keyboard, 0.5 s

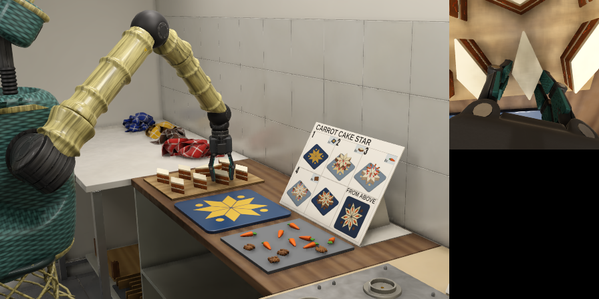R -34 633 2099, 0 100 0, 100 0 9, 55. Base. Camera 677, -1 25 97, 100 4 0

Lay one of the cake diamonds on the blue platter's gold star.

> f4 x14
